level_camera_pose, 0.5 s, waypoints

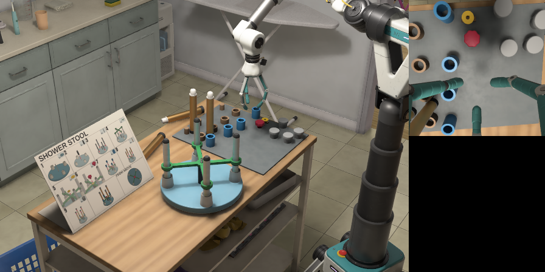R 199 1219 2162, 1 100 -3, 33 -3 -95, 49, tips 0 -31 199, 27 16 199, -27 15 199. Base. Camera 1383, 0 54 84, 100 0 0
R550805790501600497533497405049t500500500i500500500m500500500 B500500500

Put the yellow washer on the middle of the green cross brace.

R569831821500600500508500400050i501500500
